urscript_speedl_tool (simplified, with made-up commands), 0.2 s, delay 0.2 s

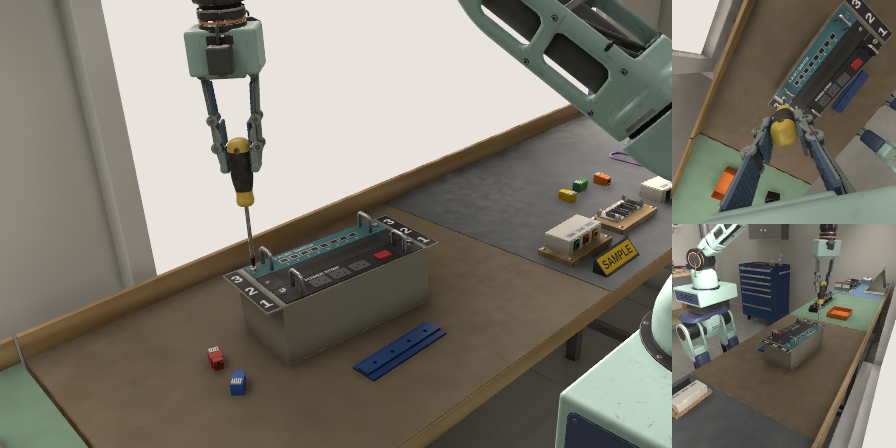R -160 344 944, 0 100 -1, 100 0 -6, 31. Base. Camera 639, -3 44 90, 100 6 0

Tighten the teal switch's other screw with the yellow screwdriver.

speedl(in_tool([0.001, 0.000, 0.026, 0.00, 0.00, 0.09]), a=5)
rq_move(255)
set_base([0.000, 0.000, 0.00])
